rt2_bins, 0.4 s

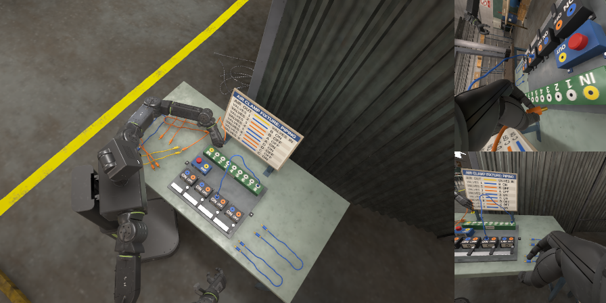R 374 -421 281, -15 55 -82, 97 26 0, 14, tips 12 20 105, 13 58 105, 5 36 63, -9 34 56, -18 33 50. L 555 243 150, 58 -8 -81, 14 99 0, 1, tips 13 -32 104, 13 -52 106, 6 -38 52, -8 -36 47, -18 -36 43. Base. Camera 291 -458 1652, 17 39 -90, 97 -20 10

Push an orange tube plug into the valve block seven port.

0 128 128 128 128 128 128 211 128 128 128 128 128 128 128 128 128 128 128 128 128 128 128 175 81 108 124 97 178 253 128 128 128 128 128 128 128 128 128 128 128 128 128 128 128 128 128 128
